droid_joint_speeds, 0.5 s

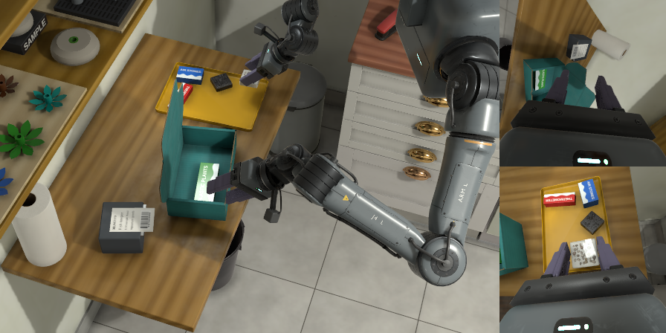R joints 39 64 -83 126 -20 -77 -58, 412 -286 101, 62 -26 -74, -38 -93 0, 51. L joints 22 47 -17 121 -63 -43 11, 551 230 273, 72 -25 -64, 67 0 75, 51. Torso joints 602. Base. Camera 652 1197 1620, -10 -60 -79, -99 15 1

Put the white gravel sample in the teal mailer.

[-0.51, -0.67, 0.94, -0.23, -0.39, -0.29, -0.39, 0.49, 0.00, 0.00, 0.00, 0.00, 0.00, 0.00, 0.00, 0.46, -0.001, 0.000, 0.000, 0.000]
